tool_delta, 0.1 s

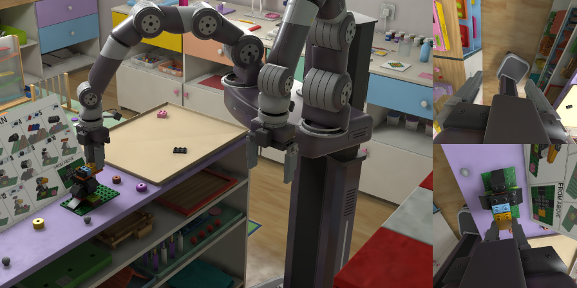R -356 899 1629, 0 100 0, -80 0 60, 30. L 136 702 1249, 0 100 0, -76 0 65, 94. Base. Camera 1777, 1 45 89, 100 -1 0

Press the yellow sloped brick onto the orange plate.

R499500507500500500489 L500500500 B500500500
